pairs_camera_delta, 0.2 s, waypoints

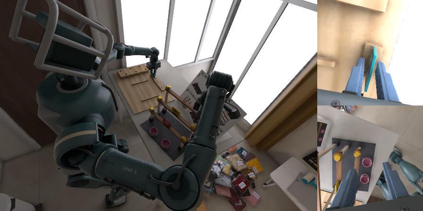R 162 72 611, -7 67 74, -46 64 -62, 41. L -48 -268 1347, -8 67 74, 88 -31 37, 19. Base. Camera 869, 8 -67 -74

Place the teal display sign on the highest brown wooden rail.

R: position x=+0 y=+0 z=+0 | L: position x=+1 y=+0 z=+1 rotation rx=+0.0 ry=+0.1 rz=-0.1 | base forward=+0 left=+0 turn_left=+0.0
